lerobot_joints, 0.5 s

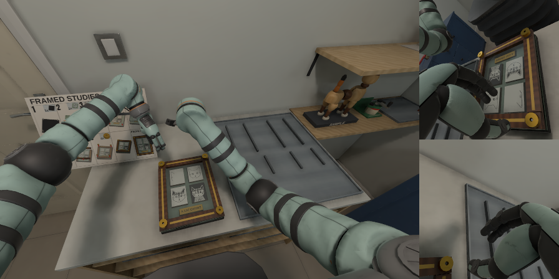R joints 48 1 -21 94 51 -158 127, 528 -88 158, 0 0 -100, 80 -61 0, 35, tips 12 15 104, 20 62 105, 5 63 106. L joints 77 24 -50 45 151 -135 -56, 526 92 158, 0 -1 -100, 79 61 -1, 34, tips 13 -16 104, 20 -63 105, 5 -63 106. Torso joints 311. Base. Head -12 42. Camera 112 -16 591, 68 -15 -72, -20 -98 1
{"right_j1.pos": 47.5, "right_j2.pos": 1.0, "right_j3.pos": -21.2, "right_j4.pos": 93.8, "right_j5.pos": 51.5, "right_j6.pos": -157.5, "right_j7.pos": 127.3, "right_grip.pos": 43, "right_thumb_x.pos": 12.3, "right_thumb_y.pos": 15.5, "right_thumb_z.pos": 104.3, "right_index_x.pos": 20.3, "right_index_y.pos": 62.4, "right_index_z.pos": 105.3, "right_middle_x.pos": 5.3, "right_middle_y.pos": 62.9, "right_middle_z.pos": 105.6, "left_j1.pos": 76.8, "left_j2.pos": 24.0, "left_j3.pos": -49.6, "left_j4.pos": 44.5, "left_j5.pos": 151.3, "left_j6.pos": -134.6, "left_j7.pos": -55.6, "left_grip.pos": 42, "left_thumb_x.pos": 12.7, "left_thumb_y.pos": -16.2, "left_thumb_z.pos": 104.2, "left_index_x.pos": 20.3, "left_index_y.pos": -62.6, "left_index_z.pos": 105.1, "left_middle_x.pos": 5.0, "left_middle_y.pos": -62.7, "left_middle_z.pos": 105.6, "t1.pos": 310.7, "forward.pos": 0.0, "left.pos": 0.0, "turn_left.pos": 0.0, "pan.pos": -11.5, "tilt.pos": 42.5}

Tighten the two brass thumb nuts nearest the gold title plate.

{"right_j1.pos": 48.3, "right_j2.pos": 1.9, "right_j3.pos": -21.7, "right_j4.pos": 92.5, "right_j5.pos": 51.7, "right_j6.pos": -156.0, "right_j7.pos": 127.1, "right_grip.pos": 43, "right_thumb_x.pos": 12.4, "right_thumb_y.pos": 15.6, "right_thumb_z.pos": 104.3, "right_index_x.pos": 19.6, "right_index_y.pos": 62.2, "right_index_z.pos": 104.8, "right_middle_x.pos": 5.3, "right_middle_y.pos": 62.7, "right_middle_z.pos": 105.5, "left_j1.pos": 77.7, "left_j2.pos": 22.6, "left_j3.pos": -49.6, "left_j4.pos": 40.7, "left_j5.pos": 151.2, "left_j6.pos": -135.5, "left_j7.pos": -57.1, "left_grip.pos": 43, "left_thumb_x.pos": 12.8, "left_thumb_y.pos": -15.9, "left_thumb_z.pos": 104.2, "left_index_x.pos": 19.5, "left_index_y.pos": -62.7, "left_index_z.pos": 105.3, "left_middle_x.pos": 5.0, "left_middle_y.pos": -62.6, "left_middle_z.pos": 105.6, "t1.pos": 310.7, "forward.pos": -85.6, "left.pos": -0.7, "turn_left.pos": -0.2, "pan.pos": -11.5, "tilt.pos": 42.5}
